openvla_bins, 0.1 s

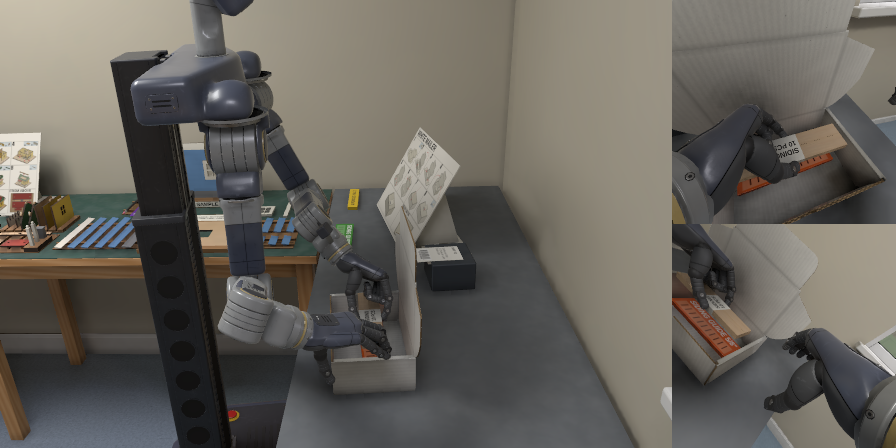R 31 235 992, 36 79 50, 85 -50 19, 83, tips 15 -2 124, 21 96 125, 4 96 125, -12 96 122, -27 93 108. L 75 188 1196, 7 98 -19, -100 7 1, 27, tips 16 -14 124, 15 -69 125, 6 -45 63, -10 -43 56, -22 -42 51. Base. Camera 749, -5 -92 -40

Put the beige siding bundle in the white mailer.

128 128 128 128 128 128 222 128 128 128 128 128 128 128 128 128 128 128 128 128 128 128 129 140 132 128 128 128 34 128 128 128 128 128 128 128 128 128 128 128 128 128 128 128 128 128 128
